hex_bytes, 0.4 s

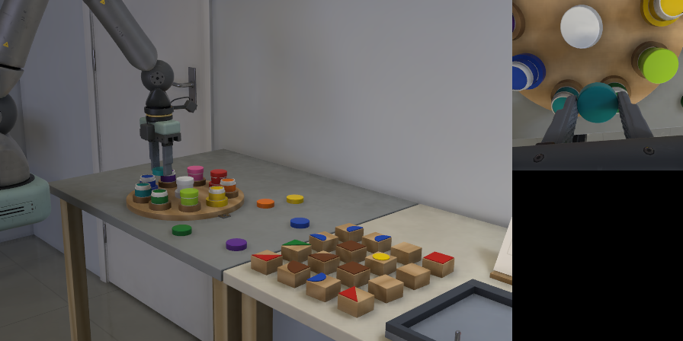R -230 418 1561, 0 100 0, 65 0 -76, 43. Camera 522, 0 26 97, 100 0 0

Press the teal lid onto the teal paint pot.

6F45CA800800800800B50
